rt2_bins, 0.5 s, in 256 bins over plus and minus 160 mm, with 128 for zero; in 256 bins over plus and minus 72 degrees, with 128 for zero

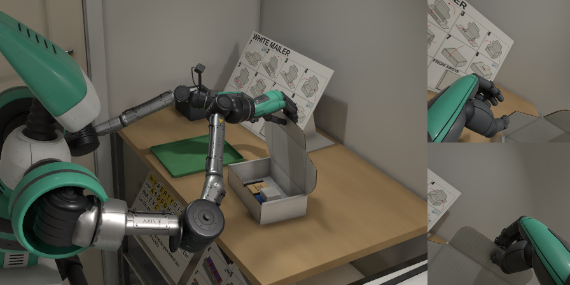R 732 8 1061, 68 2 -74, 74 3 68, 0, tips 15 37 124, 21 53 125, 4 52 124, -12 52 122, -28 56 110. L 735 195 987, 36 -89 -26, -93 -38 0, 27, tips 15 -26 124, 21 -68 125, 4 -68 125, -13 -69 121, -28 -71 110. Base. Camera -95 -1323 1834, 37 80 -48, 91 -41 2

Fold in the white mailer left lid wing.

0 109 127 111 130 80 127 255 128 128 128 128 128 128 128 128 128 128 128 128 128 128 128 128 128 128 128 128 128 184 128 128 128 128 128 128 128 128 128 128 128 128 128 128 128 128 128 128
